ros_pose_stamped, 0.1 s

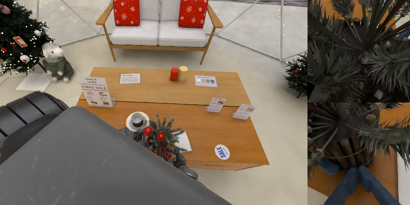R 304 79 534, 40 65 -65, 85 -53 -1, 0. L 324 154 549, 48 -67 -57, -82 -58 -1, 106. Camera 80 38 1415, 47 30 -83, 53 -85 0
right_pose: {position: {x: 0.3042, y: 0.0789, z: 0.5337}, orientation: {x: -0.795, y: -0.439, z: -0.365, w: 0.206}}
right_gripper: {position: 0.0000}
left_pose: {position: {x: 0.3237, y: 0.1537, z: 0.5489}, orientation: {x: 0.786, y: -0.409, z: 0.412, w: 0.211}}
left_gripper: {position: 0.1059}

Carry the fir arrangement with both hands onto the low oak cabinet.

right_pose: {position: {x: 0.3056, y: 0.0727, z: 0.5347}, orientation: {x: -0.794, y: -0.439, z: -0.367, w: 0.206}}
left_pose: {position: {x: 0.3211, y: 0.1485, z: 0.5459}, orientation: {x: 0.787, y: -0.407, z: 0.410, w: 0.214}}
left_gripper: {position: 0.1240}
